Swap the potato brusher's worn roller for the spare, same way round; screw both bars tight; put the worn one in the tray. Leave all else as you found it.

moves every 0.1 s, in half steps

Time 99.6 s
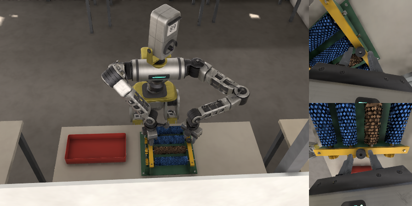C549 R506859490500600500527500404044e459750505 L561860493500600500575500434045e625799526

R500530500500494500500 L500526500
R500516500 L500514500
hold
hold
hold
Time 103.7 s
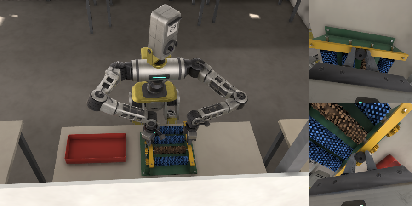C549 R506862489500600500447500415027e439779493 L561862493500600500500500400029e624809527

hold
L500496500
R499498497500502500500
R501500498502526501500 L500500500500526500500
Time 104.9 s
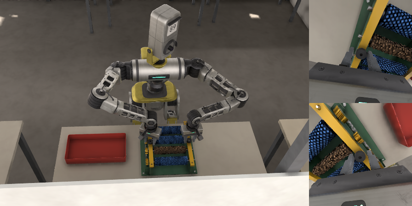C549 R505862490500600500411500546039e440776494 L561862493500600500400500491039e625806527

R500500500500612500500e506488502 L499500502500612500500
R500500500500614500500 L500500500500612500500
R500500500500614500500 L500500500500614500500
R500500500500612500500e508486503 L500500500500614500500e499490497
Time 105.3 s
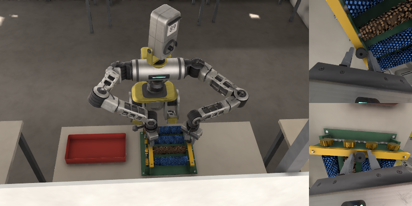C549 R506862490500600500474500597039e441774494 L561862493500600500426500568039e625805527

R500500500500612500500 L500500500500612500500
R500500500500614500500 L500500500500612500500
R500500500500614500500e509484503 L498500499500614500500
R500500500500612500500 L498500499500614500500
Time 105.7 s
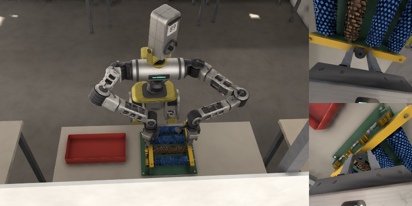C549 R505862490500600500545500589039e443771495 L561862493500600500490500600039e625803526

R500500500500612500500 L500500500500612500500e499488497
R500502500500612500500 L502502501500612500500
R500500500500614500500 L500500500500614500500
R500500500500614500500 L500502500500614500500
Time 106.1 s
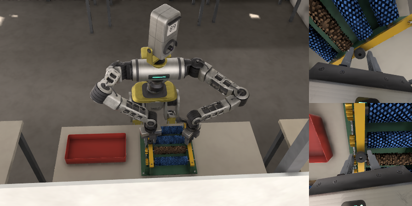C549 R505862489500600500599500516039e445768496 L561862493500600500575500566039e625802526

R500500500500612500500e516478508 L500500500500612500500
R500500500500612500500e513484505 L500500500500612500500
R500500500500612500500e502498501 L500500500499612502500
R499502502500614500500 L500500500499614502500
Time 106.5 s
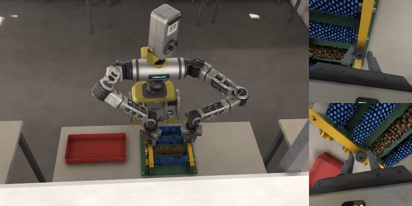C549 R506862489500600500578500438039e447765496 L561862493500600500599500489039e625801526

R500502500500614500500 L500500500500614500500e502494501
R502498501500588500500 L500500500500588500500
R500498500500544500500 L500500500500544500500
hold
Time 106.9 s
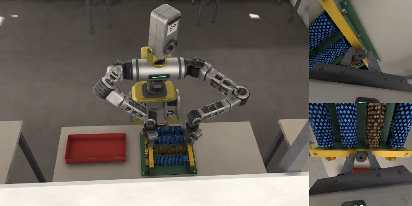C549 R506862490500600500528500404039e449762497 L561862493500600500575500434039e625800526

hold
hold
R500500500500498500461 L500500500500498500461
hold
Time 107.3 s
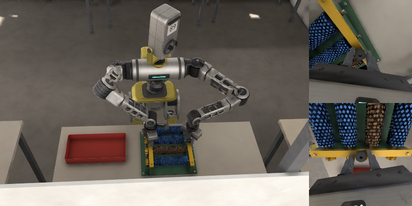C549 R506862489501600499528499404027e449762497 L561862493500600500575500434029e625800526

R499500504502500501500
hold
R499500502502476501500 L501500498500476500500
R499500502502430501500 L501500498500432500500
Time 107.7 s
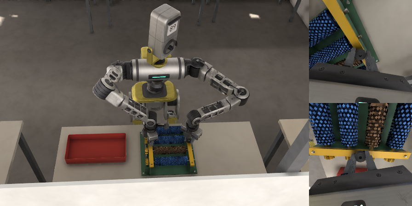C549 R506862489501600500541499409027e449763497 L561862493500600500583500444029e625801526

R499500504501398503500 L501500498500398500500e500500500
R499500504501388503500 L501500498500386500500
R499500504501386503500 L503500499500386500500
R499500504499386502500 L503500499500386500500
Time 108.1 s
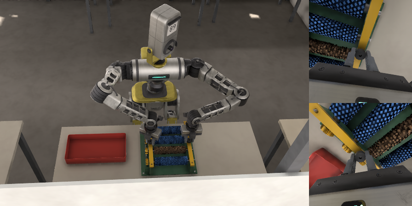C549 R506862489501600500594499467027e445768496 L561862493500600500597500522029e625801526

R499500504499386502500 L503500499500386500500
R499500504499384502500 L505498498501384498500e502500501
R499498504499384502500 L505498498501384498500
R497498503499386502500e494508498 L504498499501384498500
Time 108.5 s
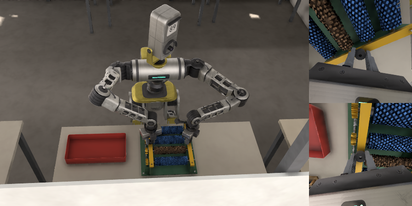C549 R506862489501600500588499548027e443772495 L560862493500600500549500587029e625802526

R497498503499386502500 L506498500501386498500
R497498503499386502500 L506498500501386498500
R497498503499386502500 L506498500501384498500
R497498503497386501500e494506500 L506498502501384498500e501500503
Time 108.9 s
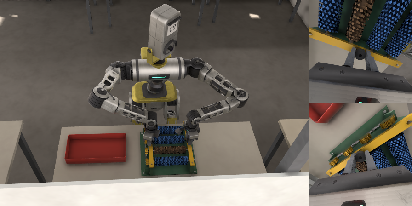C549 R506862489500600501523499597027e441774494 L560862493500600500468500595029e625804526

R497498503497386501500 L506498502501386498500
R497498503497386501500 L506498502500386500500
R497498501498386499500 L505498504502386501500
R497498501498386499500e494504500 L505498504502386501500e504502501
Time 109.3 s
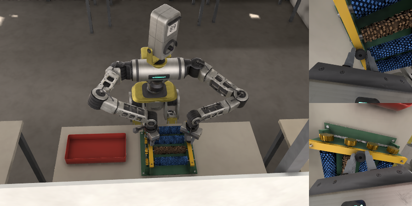C549 R506862489500600500444500583027e440777494 L560862492500600499408500540029e625805526

R497496501498386499500 L505496504503386499500
R497496501498384499500 L504496506502384501500
R497496501498384499500 L502496505502384501500
R497496501498386499500e496504501 L502496505502386501500
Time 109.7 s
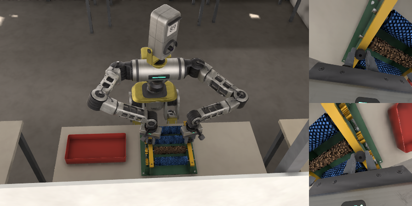C549 R506862489500600500401500513027e440779494 L561862492500600500409500458029e625806526

R497496501498386499500 L502496505502386501500
R497496501500386500500 L501496504500386500500e500500500
R499496502500386500500 L501496504500386500500
R499496502500386500500e494504500 L501496504500386500500
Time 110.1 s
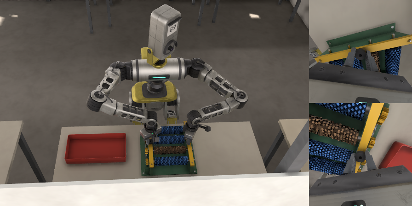C549 R506862489500600500424500435027e439780493 L561862493500600500470500405029e625807527

R499496502500412500500 L501496503500410500500
R499496502500456500500 L499496502500456500500
L499496502500488500500
hold
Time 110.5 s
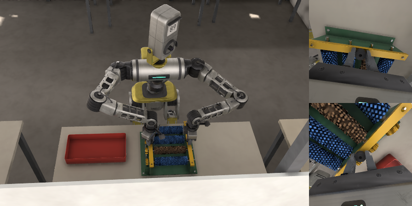C549 R506862489500600500446500416027e438781493 L561862493500600500499500400029e625808527

hold
R499496502500500500512 L499496502500500500510
hold
hold
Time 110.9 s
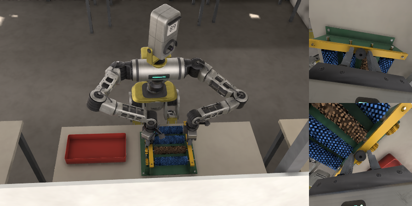C549 R505861490500600500447500415039e438780493 L561861493500600500499500400039e625808527

hold
R500500500500526500500 L500500500500524500500
R500500500501570498500 L500500500500568500500
R500500500501600498500e506490502 L500500500500600500500
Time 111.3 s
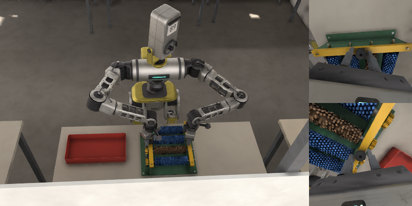C549 R505861490501600500422500438039e438780493 L561861493500600500467500405039e625808527

R500502500500610500500 L500500500500612500500
R500500500500612500500 L500500500500614500500e501488498
R500500500500614500500 L500500500500614500500
R500500500500614500500 L500500500500612500500
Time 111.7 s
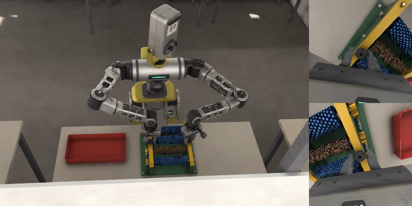C549 R505861490500600500400500505039e439778494 L561861493500600500412500452039e625806527

R500500500500614500500e504490501 L500500500500612500500
R500500500500612500500 L500500500500612500500
R500500500500612500500 L500500500500614500500
R501500498500614500500e506488502 L500502500501614498500e499490497
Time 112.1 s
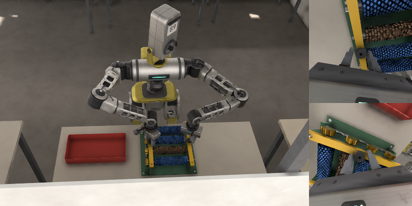C549 R505862490500600500445500584039e440777494 L561862493500600500409500542039e625805527

R500500500500614500500 L500502500501612498500
R500500500500612500500 L500500500500612500500
R500500500500612500500e506488502 L500500500500614500500
R500500500500612500500 L500500500500614500500
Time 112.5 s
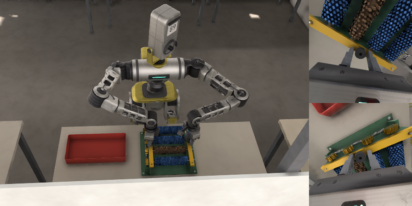C549 R506862489500600500526500597039e441774494 L561862493500600500470500596039e625804526

R500500500500614500500 L500500500500612500500
R500502500500614500500 L500500500500612500500e499488497
R500500500500612500500e509482503 L500500500500614500500
R500500500500612500500 L500500500500614500500
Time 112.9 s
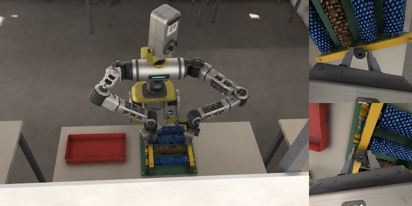C549 R505862489500600500589500546039e443772495 L561862493500600500551500586039e625802526

R500500500500614500500 L500500500500612500500
R500500500500614500500 L500502500500612500500
R500500500500612500500 L500500500500612500500
R501500503500612500500e515480505 L500500500500614500500
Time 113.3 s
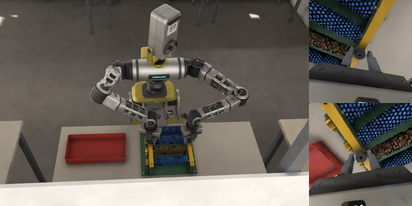C549 R505862490500600500594500465039e444769495 L561862493500600500598500520039e625802526

R500500500500612500500 L500500500500614500500
R500500500500612500500 L500500500500612500500
R500500500500614500500 L500500500500612500500e502492501
R500500500500588500500 L500500500500588500500
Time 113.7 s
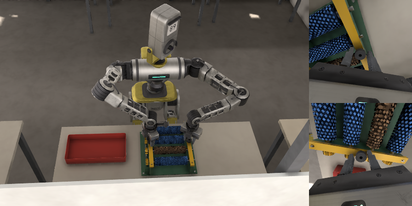C549 R506862490500600500538500408039e447764497 L561862493500600500582500443039e625801526

R500500500500544500500 L500500500500544500500
hold
R500500500
hold
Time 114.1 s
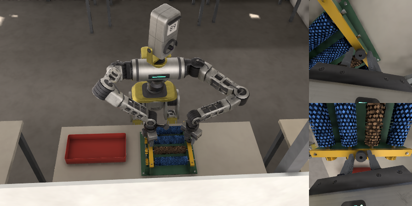C549 R505862490500600500528500404039e448763497 L561862493500600500575500434039e625800526

R500500500500500500461 L502500501500500500461
hold
L500500500
hold
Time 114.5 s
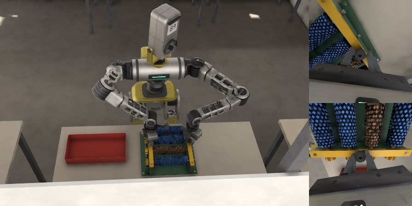C549 R506862489500600500528499404027e448763497 L561862493500600500575500434039e625800526

hold
hold
hold
hold
R499500502502474501500 L501500498500474500500
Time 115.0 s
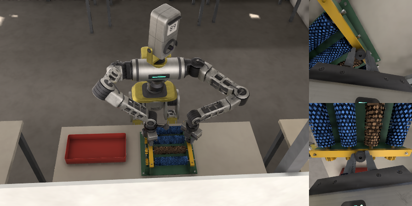C549 R506862489500600500530500405027e448763497 L561862493500600500576500435029e625800526

R499500502502430501500 L501500498500430500500
R499500504500398500500 L501500498500398500500e502498501
R499500504500388500500e488516498 L503498499500388500500
R499500504499386502500 L503498499500386500500
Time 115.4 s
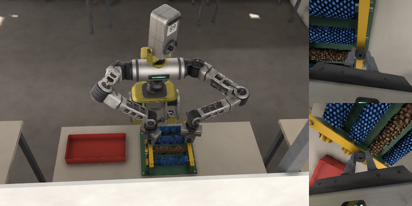C549 R506862489501600500580499440027e446767496 L561862493500600500600500491029e625800526

R499500504499386502500 L503498499500386500500
R499500504500386500500 L503498499500386500500
R499498504501386503500 L504498499500384500500
R499498504499386502500e492512497 L504498499500384500500
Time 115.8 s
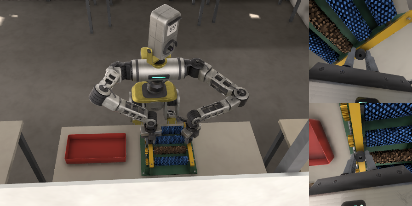C549 R506862489500600500596500528027e443771495 L560862493500600500566500575029e625802526

R497498503500386500500 L504498499500384500500
R497498503499384502500 L504498499501386498500e502498501
R497498503499384502500 L506498500501386498500
R497498503499386502500e494508498 L506498500501384498500
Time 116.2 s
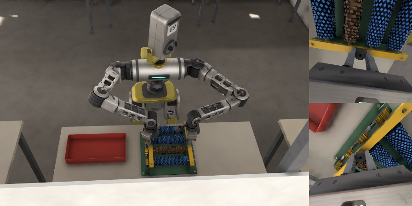C549 R506862489500600500543500590027e442774494 L560862493499600500488500599029e625803526

R497498503499386502500 L506498502501384498500
R497498503499386502500 L506496502501386498500
R497498503499386502500e494506500 L506496502501386498500
R497498501500386500500 L505496504501386498500
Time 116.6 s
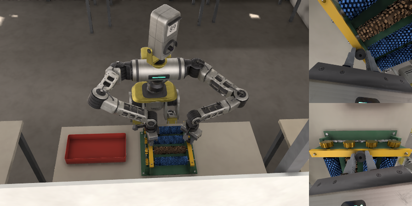C549 R506862489500600500462500592027e441776494 L560862493499600499418500558029e625805526

R497496501500386500500 L505496504503386499500e500498500
R497496501498386499500 L505496504503386499500
R497496501498386499500 L505496504502384501500
R497496501498386499500e496504501 L502496505500384500500
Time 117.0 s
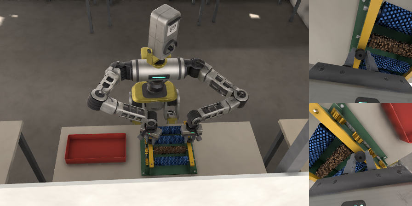C549 R506862489500600500406500534027e439778494 L561862492500600500402500478029e625806526

R497496501498386499500 L502496505500386500500
R497496501500386500500 L502496505502386501500
R497496501500386500500 L501496504502386501500e503504503
R499496502500386500500 L501494503500386500500
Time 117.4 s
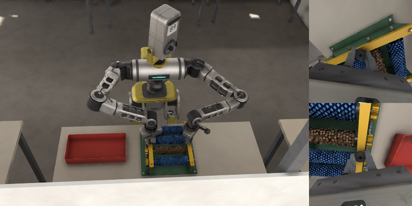C549 R506862489500600500412500453027e439780493 L561862493500600500451500413029e625807527

R499496502500386500500e496502501 L501494503500386500500
R499496502500410500500 L501494503500410500500
R499496502500454500500 L499494502500456500500
L499494502500488500500
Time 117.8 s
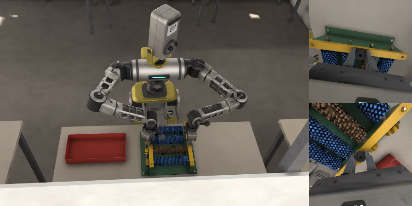C549 R506862489500600500447500415027e438781493 L561862493500600500500500400029e625808527

hold
hold
R499496502500500500512 L499494502500500500511
hold
hold
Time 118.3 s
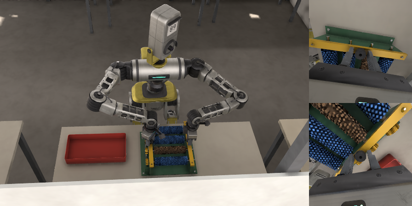C549 R506861490500600500447500415039e438781493 L561861493500600500500500400040e625808527

hold
R500500500500526500500 L503502499500526500500
R500500500500570500500 L502502501500570500500
R500500500500602500500e504490501 L500502500500602500500e501488498
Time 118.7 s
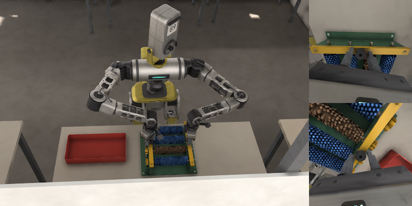C549 R506861490500600500428500430039e438780493 L561861493500600500477500403040e625808527

R500502500500612500500 L498500499500612500500
R500500500500612500500 L500500500500612500500
R500500500500612500500e504488501 L499500502500612500500
R500500500500614500500 L500500500500612500500
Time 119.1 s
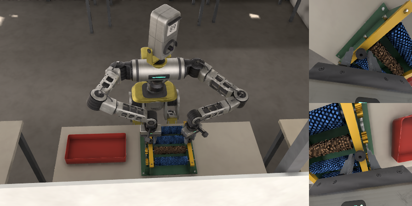C549 R506861490500600500400500505039e439778494 L561861493500600500413500451040e625806527

R500500500500614500500 L500500500500614500500
R500500500500612500500 L500500500500614500500e499490497
R500500500500612500500 L500500500500612500500
R500500500500614500500e506488502 L500500500501612498500
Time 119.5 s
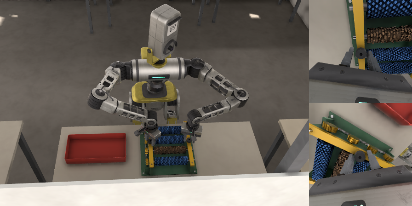C549 R506861490500600500437500578039e440777494 L561861493500600500405500532040e625805527

R500500500498614499500 L500500500500614500500
R500500500498612499500 L500500500500614500500
R500500500500612500500 L500502500500612500500
R500500500500612500500e508486503 L500500500500612500500e499490497
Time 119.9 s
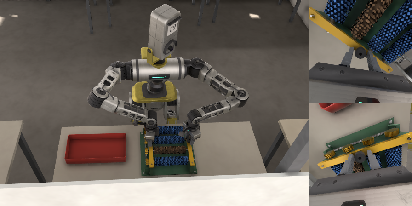C549 R506861490500600500515500599039e441775494 L561861493500600500460500592040e625804526

R500500500500614500500 L500500500500614500500
R500500500500614500500 L500500500500614500500
R501500498500612500500e508486503 L500500500500612500500
R500500500500612500500 L500500500500612500500
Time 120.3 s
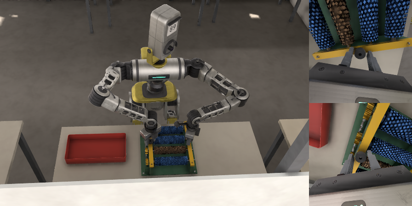C549 R506861489500600500584500555039e443772495 L561861493500600500541500591040e625803526

R499500502500612500500 L500500500500612500500e499490497
R500502500500614500500 L500500500500614500500
R500500500500614500500e511480504 L501500498500614500500
R500500500500612500500 L500500500500612500500
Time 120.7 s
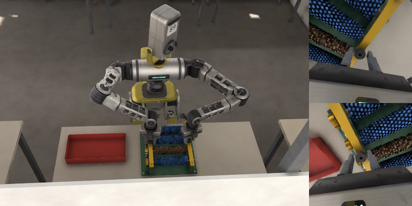C549 R505862490500600500597500474039e444769496 L561862493500600500595500530040e625801526

R500500500500612500500 L500500500499612502500
R500502500500614500500 L500502500499614502500
R500500500500614500500e516478508 L500502500500614500500
R500500500500588500500 L500500500500588500500
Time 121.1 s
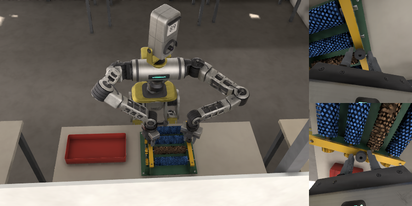C549 R506862489500600500546500411039e447765497 L561862493500600500586500449040e625801526

R500500500500542500500 L500498500500542500500
R500500500500510500500
L500500500500502500500
hold
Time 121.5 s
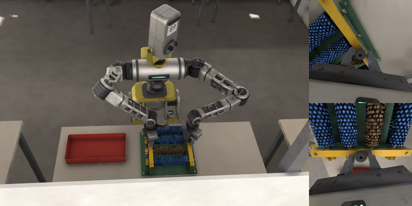C549 R506862490500600500528500404039e448763497 L561862493500600500575500434040e625801526

R500500500500500500500
hold
hold
R500500500500500500461 L500500500500498500461
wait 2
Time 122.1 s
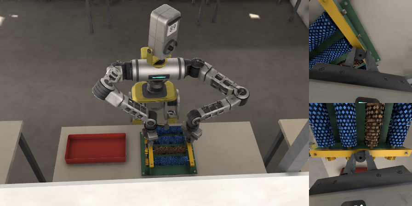C549 R506862489500600500528500404027e448763497 L561862493500600500575500434028e625801526

hold
R499500502500474500500 L502500501500476500500e500494500
R499500502500430500500 L502500501500432500500
R499500502500398500500 L503500499500398500500
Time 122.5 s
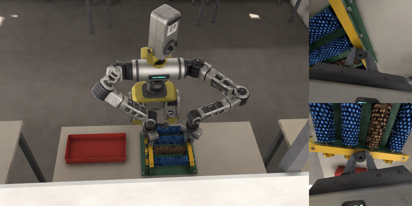C549 R506862489500600500549500413027e447765497 L561862493500600500588500452028e625800526

R499498504500388500500 L503500499500388500500
R499498504500386500500 L503500499501386498500
R499498504500386500500e491514497 L503500499501384498500e500500500
R499498504499386502500 L503500499500384500500
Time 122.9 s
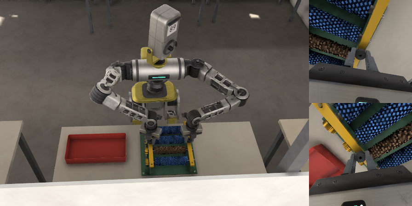C549 R506862489500600500597500477027e444769495 L561862493500600500594500533028e625801526

R499498504499386502500 L504498499498386499500
R499498504500386500500 L504498499501386498500
R497498503500384500500 L504498499501386498500e500502500
R497498503499384502500 L504498499501384498500
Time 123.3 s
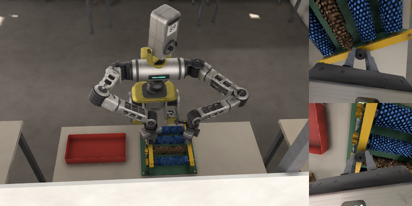C549 R506862489500600500588500548027e442773495 L560862493499600500549500587028e625803526

R497498503499386502500e496506499 L506498500501384498500
R497498503499386502500 L506498502501386498500
R497498503499386502500 L506498502501386498500
R497496503500386500500 L502498501501386498500e502500501
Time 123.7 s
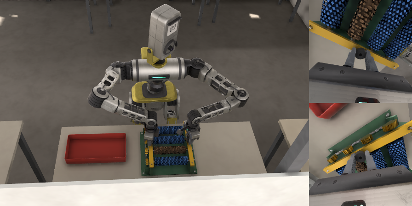C549 R506862489500600500513500599027e441775494 L561862493500600500458500591027e625804526

R497496501500386500500 L502498501500386500500
R497496501500386500500e496504501 L502498501500386500500
R497496501500386500500 L502496501501386498500
R497496501498386499500 L502496501500386500500
